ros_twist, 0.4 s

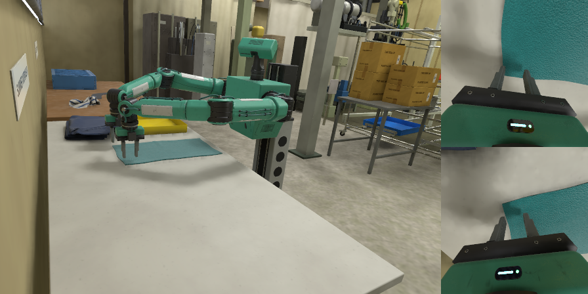R 764 -102 43, 1 4 -100, -100 1 -1, 39. L 755 99 39, -1 -3 -100, -100 1 1, 40. Base. Camera 1039 1312 513, -49 -81 -32, -87 49 9

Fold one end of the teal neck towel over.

right_twist: {linear: {x: 0.001, y: 0.001, z: -0.025}, angular: {x: 0.00, y: 0.00, z: 0.00}}
right_gripper: {position: 0.039}
left_twist: {linear: {x: 0.001, y: -0.001, z: -0.024}, angular: {x: 0.00, y: 0.00, z: 0.00}}
left_gripper: {position: 0.041}
cmd_vel: {linear: {x: 0.000, y: 0.000}, angular: {z: 0.000}}
